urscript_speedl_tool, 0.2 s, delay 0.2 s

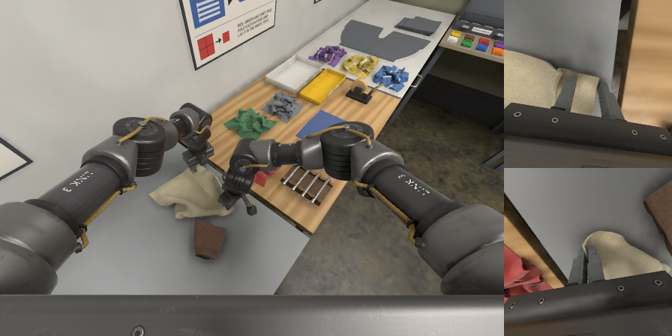R -73 701 353, -18 97 15, -64 0 -77, 4. L -220 724 526, -16 98 9, 77 7 63, 36. Base. Head 0 54. Camera 1559, 0 81 58, 100 0 0

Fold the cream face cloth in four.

speedl(in_tool([0.000, 0.000, 0.000, 0.00, 0.00, 0.00]), a=5) # right
rq_move(255) # right
speedl(in_tool([0.001, -0.006, 0.003, 0.00, 0.00, 0.00]), a=5) # left
rq_move(183) # left
set_base([0.000, 0.000, 0.00])
set_head([0.00, 0.00])
